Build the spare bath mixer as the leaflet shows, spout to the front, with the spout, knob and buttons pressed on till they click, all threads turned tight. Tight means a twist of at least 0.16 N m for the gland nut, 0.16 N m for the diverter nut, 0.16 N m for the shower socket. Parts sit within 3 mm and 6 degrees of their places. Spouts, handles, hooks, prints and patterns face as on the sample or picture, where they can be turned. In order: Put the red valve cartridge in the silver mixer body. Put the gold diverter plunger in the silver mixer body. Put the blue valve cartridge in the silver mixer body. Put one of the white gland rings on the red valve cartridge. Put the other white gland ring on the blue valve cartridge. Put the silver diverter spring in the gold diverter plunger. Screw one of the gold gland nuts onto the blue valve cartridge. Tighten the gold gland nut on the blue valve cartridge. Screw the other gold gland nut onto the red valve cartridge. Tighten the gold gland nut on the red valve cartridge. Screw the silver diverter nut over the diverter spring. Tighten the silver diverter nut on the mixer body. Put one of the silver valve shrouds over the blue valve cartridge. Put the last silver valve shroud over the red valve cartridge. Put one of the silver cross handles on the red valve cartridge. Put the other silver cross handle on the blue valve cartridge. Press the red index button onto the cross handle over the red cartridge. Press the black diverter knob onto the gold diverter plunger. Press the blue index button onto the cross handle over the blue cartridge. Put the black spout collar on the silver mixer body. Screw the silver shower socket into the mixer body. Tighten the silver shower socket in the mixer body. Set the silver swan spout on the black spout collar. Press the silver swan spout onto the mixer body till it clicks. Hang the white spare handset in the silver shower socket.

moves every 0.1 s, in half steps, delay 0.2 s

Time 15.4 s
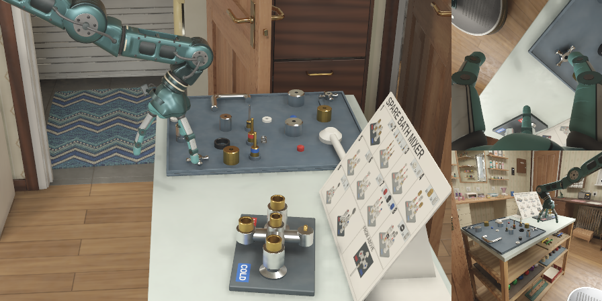C528 R466710651500600500597500524148t500416653i573542653m427542653e423627644

hold
R499506514500496498500t500506500i495497500m505497500
R501514535502492492500t500512500i490494500m510494500
R497514563502484488500t500511500i490494500m510494500
R494510589504478489500t500509500i491495500m509495500
R491492602502476492500t500506500i491495500m509495500
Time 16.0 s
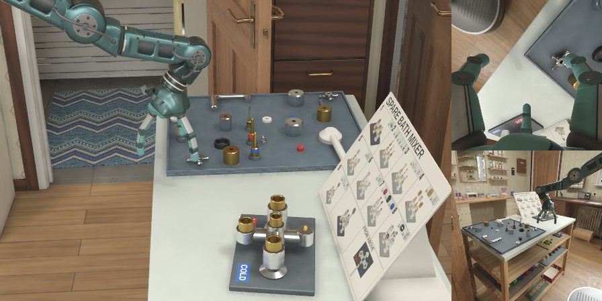C528 R467712658505600501595495530130t500427653i563537653m436537653e421630648

R492468600500478498500t500505500i491495500m509495500
R492458580499482504500t500505500i491495500m509495500
R491462555499486506500t500507500i491495500m509495500
R494474531499492504500t500508500i491495500m509495500
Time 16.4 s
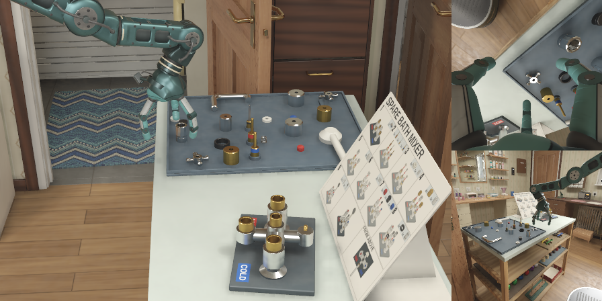C528 R465707678506600503589493545109t500434653i553531653m447531653e420625660

R496488511t500508500i490494500m510494500
Rt500508500i490494500m510494500
Rt500508500i490494500m510494500
Rt500508500i489494500m511494500
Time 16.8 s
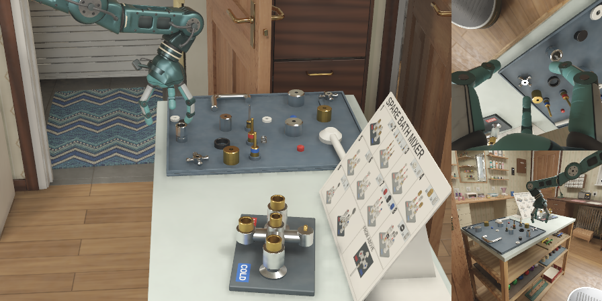C528 R463704682505600502587495548085t500444653i542524653m458524653e420623663

Rt500509500i489494500m511494500
Rt500512500i489494500m511494500 B501500502
Rt500512500i489493500m511493500 B505500510
Rt500513499i489493499m511493499 B510500523
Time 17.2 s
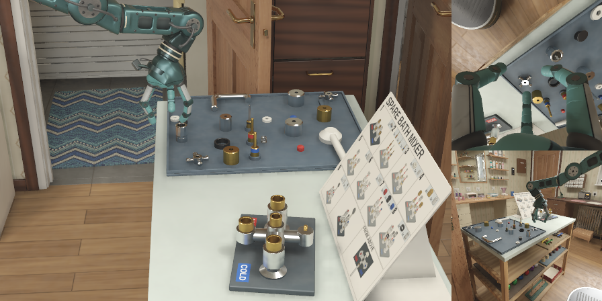C528 R464704683505600502587495548058t500455653i529517653m471517653e420623663

Rt500513499i493496499m510494499 B516501536
Rt500513500i495497500m505497500 B521501548
R503502505t500512500i496498500m503498500 B526501557
R501502504t500502499i495497498m505497498 B530502564
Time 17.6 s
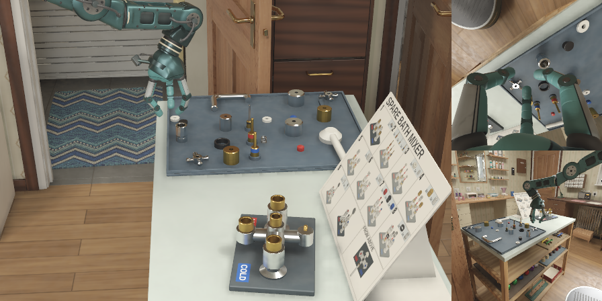C528 R463703696505600503582494557031t500472652i519511652m482510652e422623673

R499500504500498500500t500515493i478487488m521488488 B533502571
Rt500504500i499500500m500500501 B534502575
Rt500509497i491495495m508495495 B535503577
Rt500494504i509505505m491505505 B535503577
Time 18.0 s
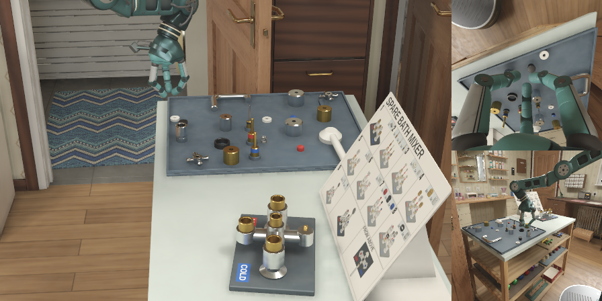C528 R459704727504600504568495573004t500485649i507504648m493504648e423623695

Rt500497502m493504503 B534502574
B532502569
B529502564
B525502556
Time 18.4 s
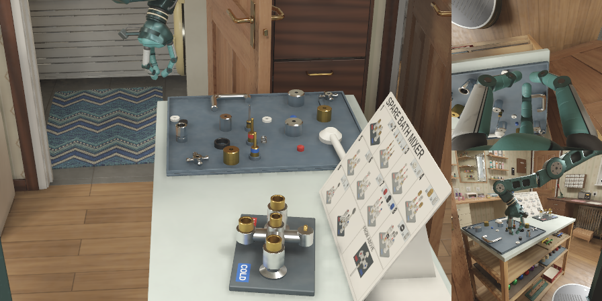C528 R447704757503600504550495586019t500481652i515509652m485509652e420623718

B521501545
R500498497 B516501533
B510501521
R502500496 B504501510
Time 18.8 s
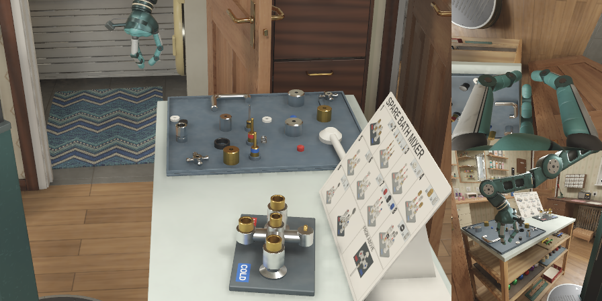C528 R436704775502600505538495593020t500481652i516509653m484509652e415623732

R502498496500502500500 B501501498
B501501486
R500498497 B503500475
B505500464
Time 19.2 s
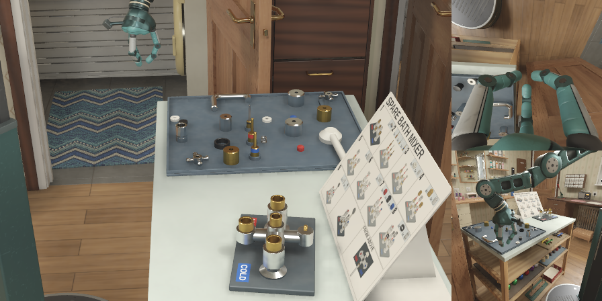C528 R437703776502600505538495592020t500481652i516509653m484509652e416622734

R504504502 B506500454
R506502500 B507500445
B508500438
B509500431
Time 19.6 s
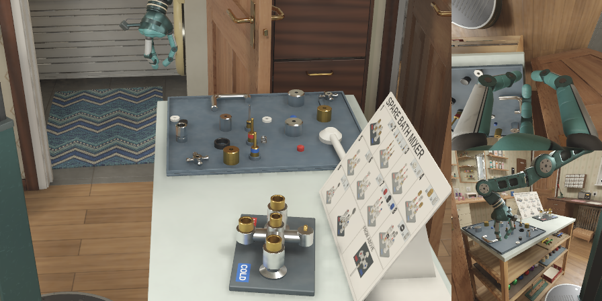C528 R455704768503600504550495587020t500481652i516509653m484509652e428623729

B509500426
B509500421
B510500419
R501500498 B511500417
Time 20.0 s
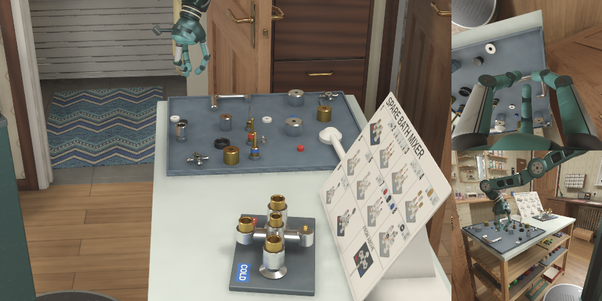C528 R480704750504600504567495574020t500481652i516509653m484509652e445623718

B511500417
B510500420
B509500423
B509500429
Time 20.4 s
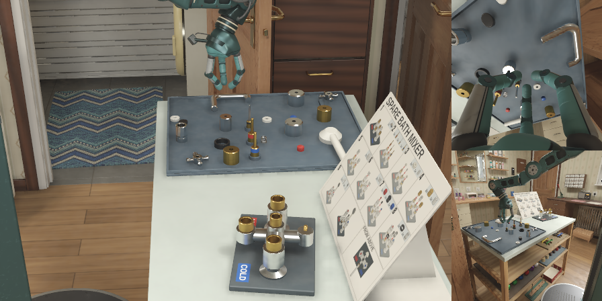C528 R504704724504600503583495556020t500481652i516509653m484509652e462623701

B508500435
R500500502 B508500443
B506500452
B505500462
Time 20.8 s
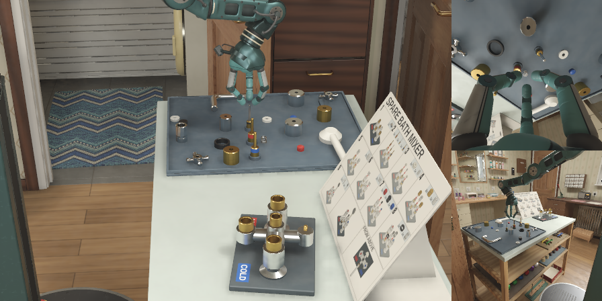C528 R517704700505600502592495539020t500481652i516509653m484509652e472623685

R498500502 B504500474
B503500485
R498498504
hold
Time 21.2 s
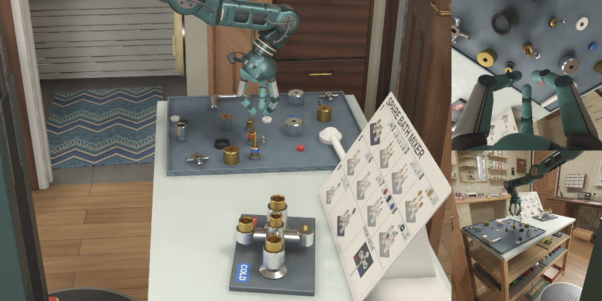C528 R522704688505600502595495531020t500481652i516509653m484509652e476623678

hold
hold
hold
hold
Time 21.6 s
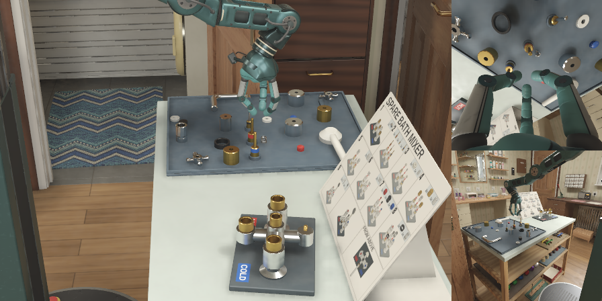C528 R522704689505600501595495531020t500481652i516509653m484509652e476623678

R502508504502488498500
R502514510504472494500
R502516518504454492500
R500516522504440492500
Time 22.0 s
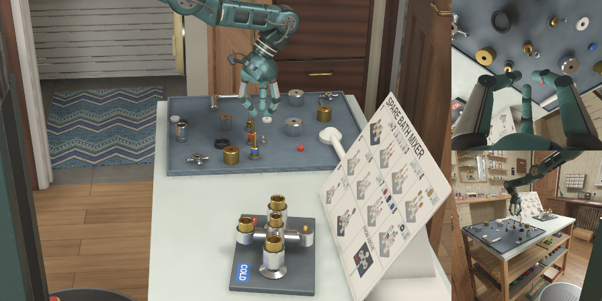C528 R522705690506600504591493540020t500481652i516509653m484509652e475625678

R498510524502430494500
R492504522500426496500
R488498518496426500500
R486498514492426502500
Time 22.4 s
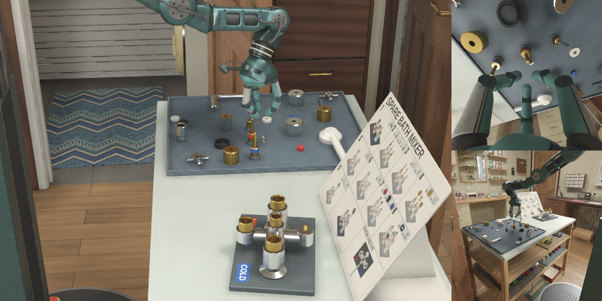C528 R522707695508599509561488578020t500481652i516509653m484509652e468633682

R484496508490430502500
R482494504488434504500
R484492502488446504500
R490492502490460504500
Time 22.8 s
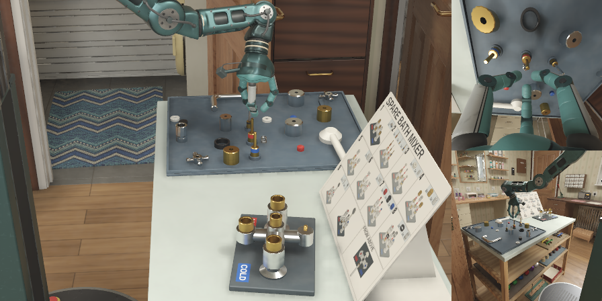C528 R518706697502600505514495599020t500481652i516509653m484509652e460640684

R496502502494476502500
R498514500498490500500
R500516500
R500510502
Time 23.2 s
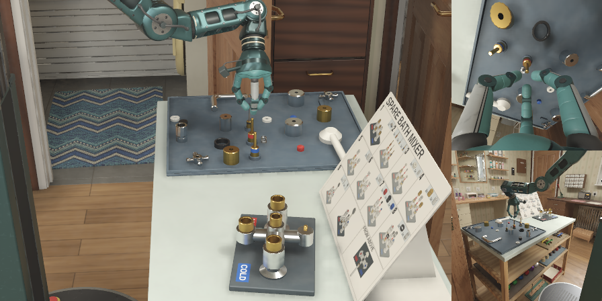C528 R517707697500600500493500600020t500481652i516509653m484509652e457642685

hold
R500500500
hold
hold
R500518500
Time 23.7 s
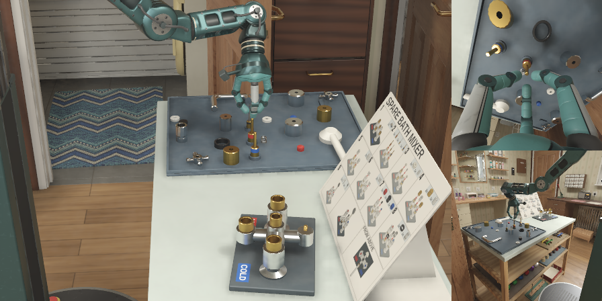C528 R517708697500600500493500600020t500481652i516509653m484509652e457642685

R500538500
R500548500
R500548500
R500536500
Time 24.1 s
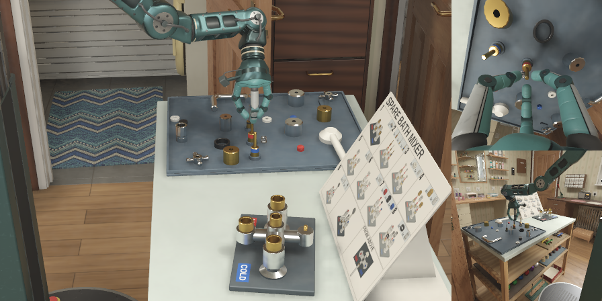C528 R517715697500600500493500600020t500481652i516509653m484509652e459640686

R498524500
R500512500
R500506500
hold
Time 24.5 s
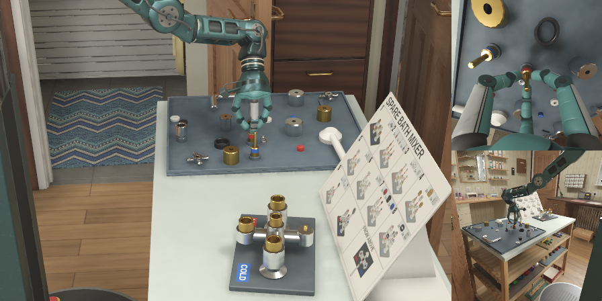C528 R517721697500600500493500600020t500481652i516509653m484509652e461637687

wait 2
Rt500504500i495497500m504498500
hold
Rt500504500i495497500m504498500
Rt500504500i495497500m504497500
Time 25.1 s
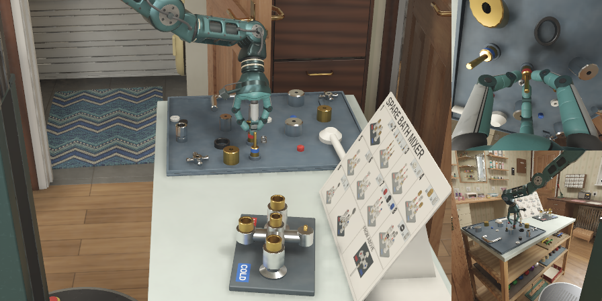C528 R517721697500600500493500600017t500483652i514508653m485508652e462637688

Rt500504500i495497500m504498500
Rt500504500i495497499m504497500
Rt500505500i499499499m505497500
Rt500501499i497498498m502499499
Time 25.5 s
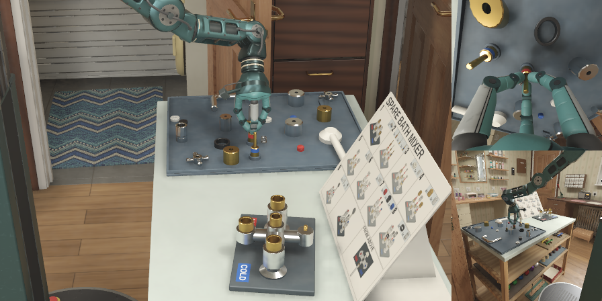C528 R517721697500600500493500600006t500488652i509505653m490506653e462637688

Rt500504497i492495495m506497496
Rt500506496i489494494m508496494
R500494500t500506497i491495495
R500484500m507496496
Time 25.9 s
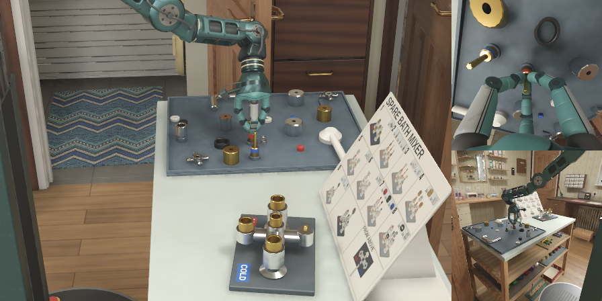C528 R517721697500600500493500600004t500488652i508505653m491505653e462637688

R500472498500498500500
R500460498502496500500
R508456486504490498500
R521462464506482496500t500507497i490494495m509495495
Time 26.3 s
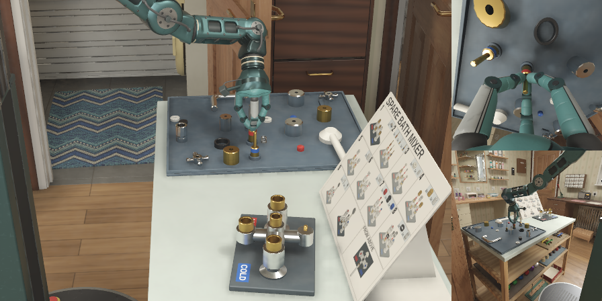C528 R517717697500600500492500600003t500489652i508504652m491505652e458640686

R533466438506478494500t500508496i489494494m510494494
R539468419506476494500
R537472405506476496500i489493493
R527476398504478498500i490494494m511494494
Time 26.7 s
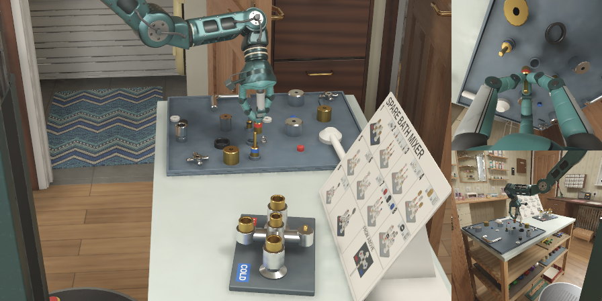C528 R522708688503600505479496598003t500489652i507504653m491505652e455646677

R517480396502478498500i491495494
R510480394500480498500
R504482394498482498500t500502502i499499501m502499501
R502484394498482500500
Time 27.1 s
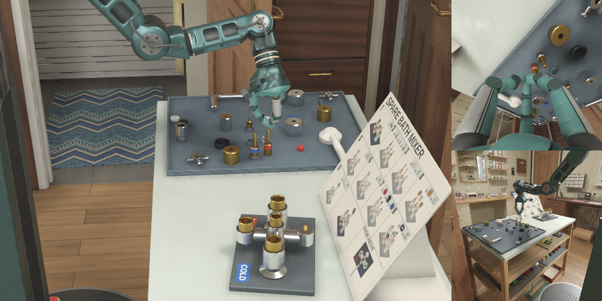C528 R528703666503600508463494593000t500491651i505503651m493504651e454649666

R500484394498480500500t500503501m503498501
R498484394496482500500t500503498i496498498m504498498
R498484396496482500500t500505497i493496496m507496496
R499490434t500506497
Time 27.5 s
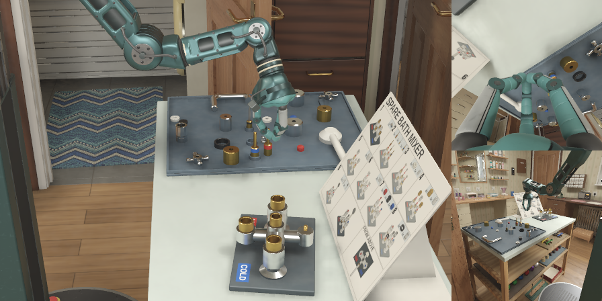C528 R528700645502600508452494588000t500491654i506504654m492504654e453650658

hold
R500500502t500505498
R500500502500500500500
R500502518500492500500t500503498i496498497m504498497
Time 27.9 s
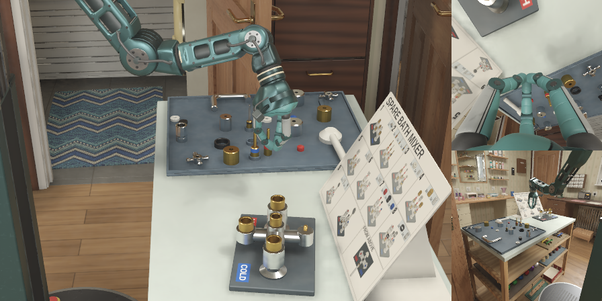C528 R528698631502600507445496583000t500492653i506503653m493504653e452650652

R499506540498480500500t500496499i503502499m497502499
R499510570498464500500t500491499i509505499m492505499
R501510596496452500500t500490500i510506500m491505500
R501510596496452498500
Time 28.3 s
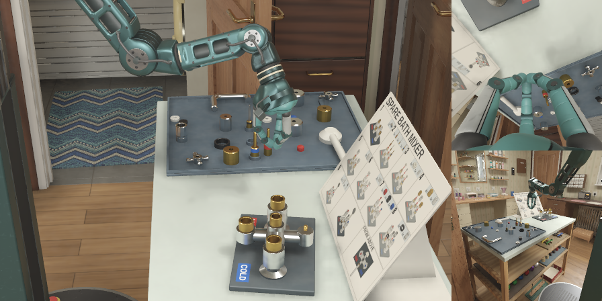C528 R528699637501600506437496577002t500490652i507504652m492505652e450651655

R501508576498462498500
R499508560500470500500i501501500
R499508556500472500500
R499508556498470500500
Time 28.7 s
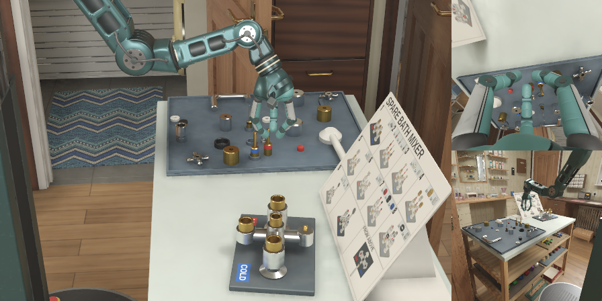C528 R528701655500600503416498554021t500481652i516509653m484509653e447653661

R501508556498470500500
R499508558498470500500
R499506558498470498500
R499508560498464500500
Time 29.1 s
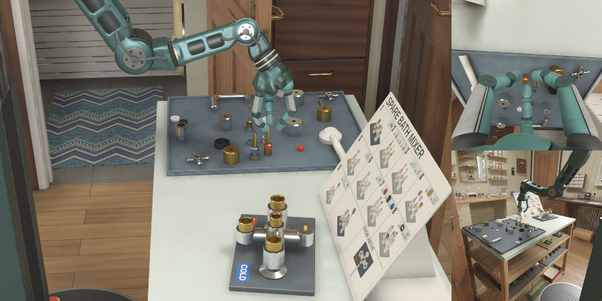C528 R528702667499600502406499534021t500481652i516509652m484510653e446654665

R501512560498458500500
R501516544500466500500
R500520520500482500500
R500516504
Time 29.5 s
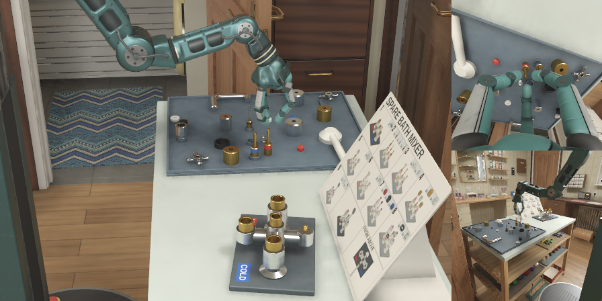C528 R528705680500600500400500507021t500481652i516509652m483510653e446654668

R498510498
R500504498
R500502500
hold
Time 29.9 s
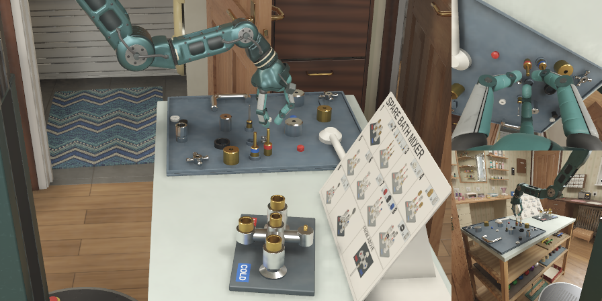C528 R528708681500600500400500502021t500481652i516509652m483510653e446654668

hold
R498518502
R496538502
R496548500
R498548500
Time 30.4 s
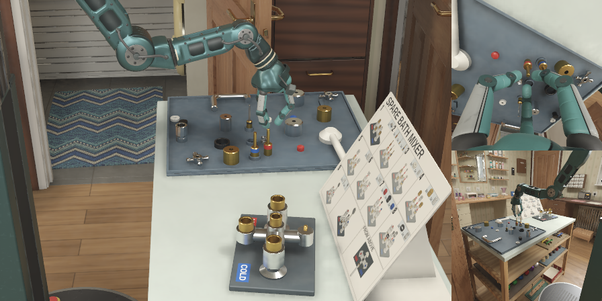C528 R527710681499600500400499502021t500481652i516509652m484510653e445654668

R500538500
R500524500
R500512500
R500506500
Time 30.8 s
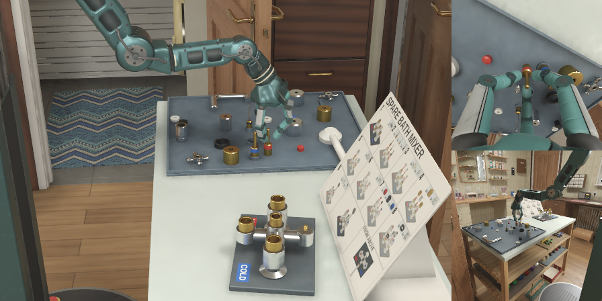C528 R527719681499600500400499502021t500481652i516509652m483510653e446654668

hold
hold
Rt500503500i498499500m503498500
Rt500505500i496498500m505497500
Rt500505500i496498500
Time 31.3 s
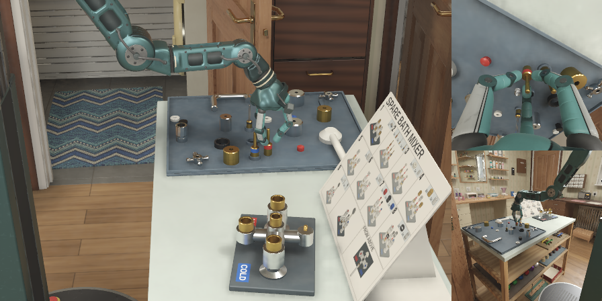C528 R527720681500600500400500502020t500481652i516509652m484509653e446654668

Rt500505500i496497500m505497500
Rt500505500i495497500m505497500
Rt500505500m505497500
Rt500505500i495497500m505497500
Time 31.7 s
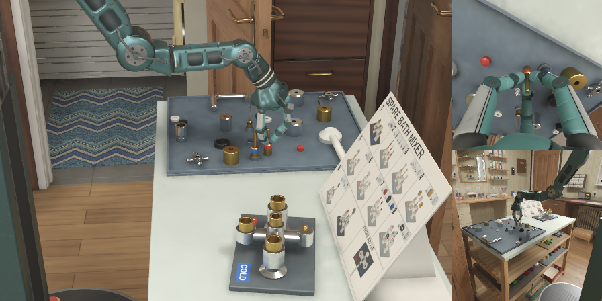C528 R527720681500600500400500502008t500488653i511506653m490506653e446654668

Rt500501499i498499498m503498498
R500502500t500504497i493496496m507496495
Rt500507495i489494493m511494492
R500498500t500509495i488493493m512493492
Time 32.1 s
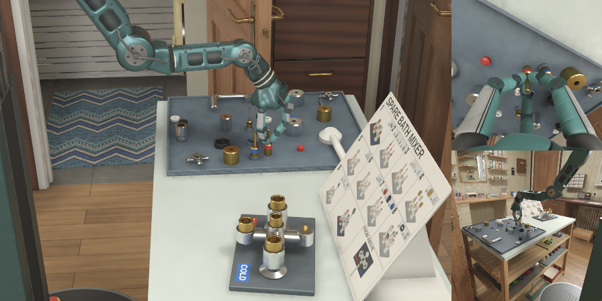C528 R527721681500600500400500502004t500490652i510506653m491505653e446654668

R500488500t500508496m512493493
R500474500
R504460500502502498500
R506450492502510496500
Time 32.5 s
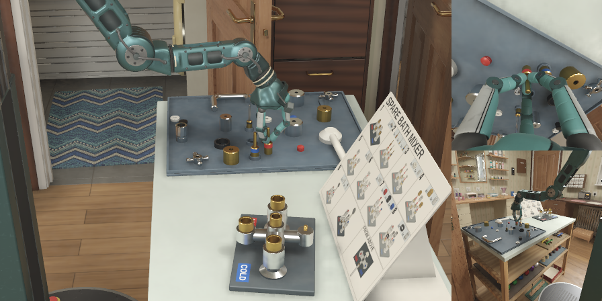C528 R527718681500600500400500502003t500491652i509505652m492505652e445654668

R508448468504524492500
R509454440508536492500
R509462412508546494500
R510468396506552496500
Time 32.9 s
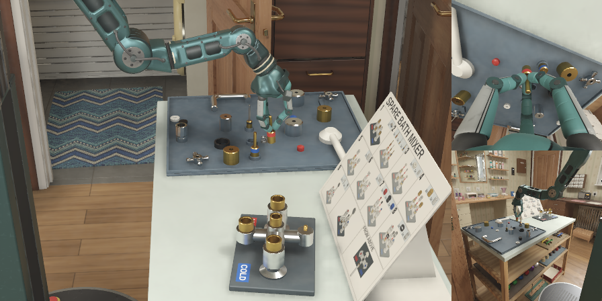C528 R529708675505600503402504518003t500491652i509505652m492505652e444655666

R510474388504556498500
R508476388502556498500
R508478388502556500500
R506480388502554500500
